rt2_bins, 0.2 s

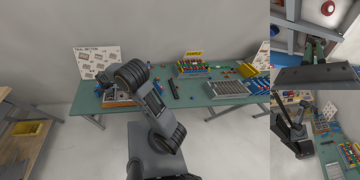R 421 335 92, -2 -1 -100, -89 -46 2, 12. Base. Head -5 56. Camera 11 161 718, 56 -5 -83, -9 -100 0

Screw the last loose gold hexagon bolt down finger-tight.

0 128 128 128 127 127 66 255 128 128 128 128 128
